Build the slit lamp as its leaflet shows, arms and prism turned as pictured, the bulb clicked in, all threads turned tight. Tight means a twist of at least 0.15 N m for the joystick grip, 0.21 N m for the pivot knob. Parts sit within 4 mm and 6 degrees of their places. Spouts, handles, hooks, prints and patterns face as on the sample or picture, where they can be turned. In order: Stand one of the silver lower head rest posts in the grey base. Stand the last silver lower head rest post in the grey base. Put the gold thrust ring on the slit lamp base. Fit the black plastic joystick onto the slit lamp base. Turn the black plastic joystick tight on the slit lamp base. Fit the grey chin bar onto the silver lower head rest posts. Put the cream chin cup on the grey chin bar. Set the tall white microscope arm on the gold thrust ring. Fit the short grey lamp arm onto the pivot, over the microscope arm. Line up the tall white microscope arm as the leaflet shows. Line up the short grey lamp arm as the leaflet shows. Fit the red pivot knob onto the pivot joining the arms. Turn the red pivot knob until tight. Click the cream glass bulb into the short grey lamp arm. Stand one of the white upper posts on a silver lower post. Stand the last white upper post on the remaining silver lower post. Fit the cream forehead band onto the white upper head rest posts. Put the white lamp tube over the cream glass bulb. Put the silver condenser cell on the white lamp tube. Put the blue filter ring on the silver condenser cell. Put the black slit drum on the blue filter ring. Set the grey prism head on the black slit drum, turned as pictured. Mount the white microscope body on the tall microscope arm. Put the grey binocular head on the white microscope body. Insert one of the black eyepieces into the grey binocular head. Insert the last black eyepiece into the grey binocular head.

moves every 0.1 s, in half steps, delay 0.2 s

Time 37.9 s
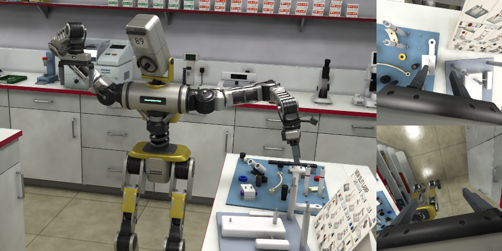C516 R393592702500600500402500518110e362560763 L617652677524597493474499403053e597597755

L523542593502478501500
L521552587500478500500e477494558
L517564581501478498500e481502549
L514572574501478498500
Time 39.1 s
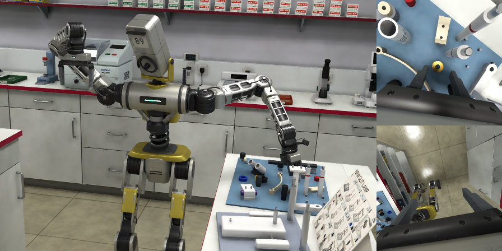C516 R393592702500600500402500518110e362560763 L627693718525597505520500402053e593600771

hold
L500502500
hold
hold
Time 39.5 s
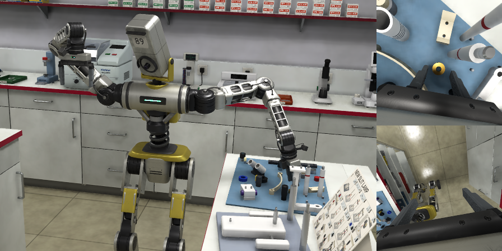C516 R393592702500600500402500518110e362560763 L627696719525597506522500402053e593600770

hold
L502512501
L503526499
L501532498498498499500
L500532500
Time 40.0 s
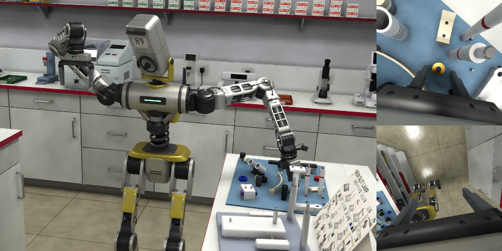C516 R393592702500600500402500518110e362560763 L627698719525597506522500402053e594601768

L500530500
L501528498
L500518500
hold
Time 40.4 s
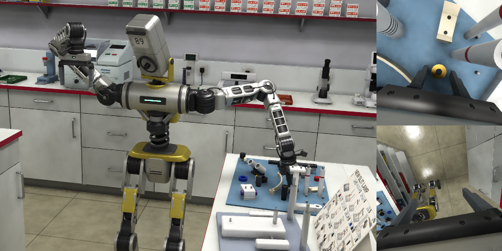C516 R393592702500600500402500518110e362560763 L627705719525597505522500403053e595603765

hold
L500498500500500500460
L500500500500500500460
L500500500500500500461
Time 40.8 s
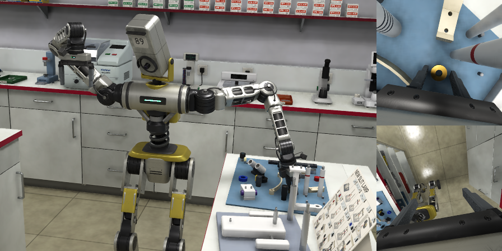C516 R393592702500600500402500518110e362560763 L627707719525597505522499403052e595603764

hold
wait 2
L500484500e496502515
L498468499e492490518
L492448494e490480519
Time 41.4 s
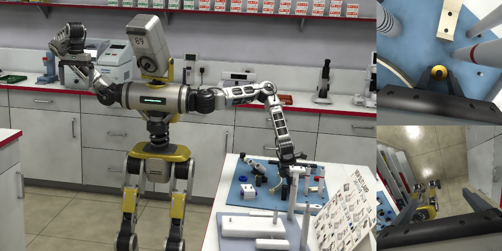C516 R393592702500600500402500518110e362560763 L627706719525597505522500402036e595604766

L482436486e488480523
L464430472e490482519
L447432460e494486508
L434438450
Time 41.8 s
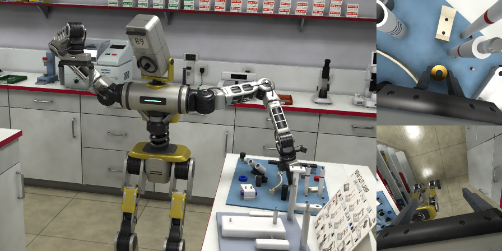C516 R393592702500600500402500518110e362560763 L625695716525597505522499403036e593599770

L429446441
L428454434
L435456429
L445456420501498498500e522522438
